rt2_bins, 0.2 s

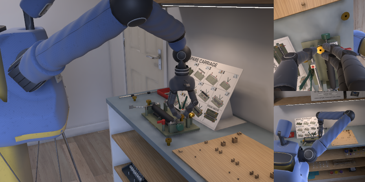R 689 -253 94, 0 1 -100, -100 5 0, 12, tips 0 -18 175, 15 18 177, -15 16 177. Base. Camera 323 -1454 597, 13 94 -30, 99 -15 -5

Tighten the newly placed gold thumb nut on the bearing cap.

0 128 127 128 129 129 56 254 128 128 128 128 128 128 128 128 128 128 128 128
